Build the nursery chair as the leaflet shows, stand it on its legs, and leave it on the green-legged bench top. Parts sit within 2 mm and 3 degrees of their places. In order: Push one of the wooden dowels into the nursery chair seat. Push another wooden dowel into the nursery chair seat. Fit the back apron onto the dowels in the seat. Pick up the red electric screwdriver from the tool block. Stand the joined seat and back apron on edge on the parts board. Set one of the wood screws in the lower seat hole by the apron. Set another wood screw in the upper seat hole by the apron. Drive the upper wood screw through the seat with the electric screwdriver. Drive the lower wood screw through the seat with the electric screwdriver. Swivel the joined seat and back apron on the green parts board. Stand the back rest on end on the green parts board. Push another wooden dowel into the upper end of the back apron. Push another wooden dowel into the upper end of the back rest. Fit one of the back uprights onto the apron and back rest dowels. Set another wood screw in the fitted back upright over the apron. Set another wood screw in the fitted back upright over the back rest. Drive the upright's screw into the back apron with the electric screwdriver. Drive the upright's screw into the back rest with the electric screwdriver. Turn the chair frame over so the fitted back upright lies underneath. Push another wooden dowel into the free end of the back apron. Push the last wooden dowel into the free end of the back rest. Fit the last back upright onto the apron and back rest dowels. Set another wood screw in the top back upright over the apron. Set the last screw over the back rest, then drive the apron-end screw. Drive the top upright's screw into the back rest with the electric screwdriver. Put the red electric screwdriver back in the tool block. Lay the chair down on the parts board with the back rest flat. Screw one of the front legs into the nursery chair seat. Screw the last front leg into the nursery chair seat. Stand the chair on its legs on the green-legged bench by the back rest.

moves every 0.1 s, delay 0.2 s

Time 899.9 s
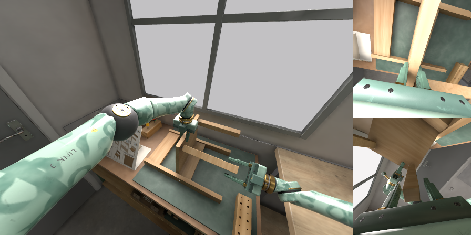C536 R552619321411500545464560428060e629573247 L509617361500600500589500455020e464545307 E503536

R500499500448500527500
R500499500447500527500
R500500499447499527500
R500500499448499527500
R500500500448500527500
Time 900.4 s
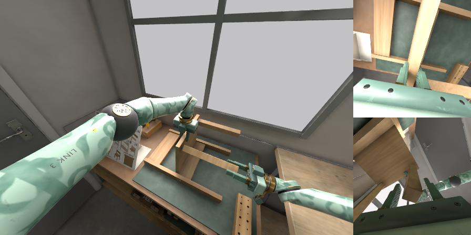C536 R553619321410500544459459419060e630569251 L509617361500600500589500455020e464545307 E503536

R499499500448500527500e499492510
R499499500448500528500
R500499500448500528500
R500500499448499527500
R500499499448499527500
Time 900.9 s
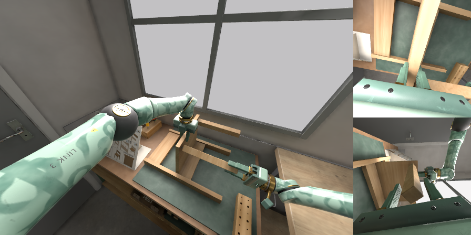C536 R552619321411500545497400493060e629565256 L509617361500600500589500455020e464545307 E503536

R500499500451500525460e497491512
R500499500469500516460
R499499500488500506460
R499500499498500501490
R500500499504500498490
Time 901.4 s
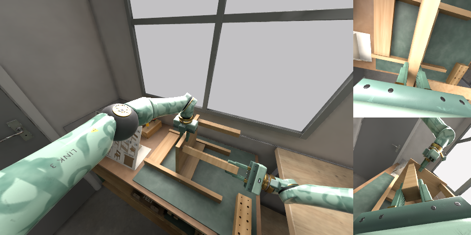C536 R553619321410500544531428562032e628562260 L509617361500600500589500455020e464545307 E503536

R500500499521500489490
R500499499540500479500
R500500499550500473500
R500500499552500472500
R499500499552500472500
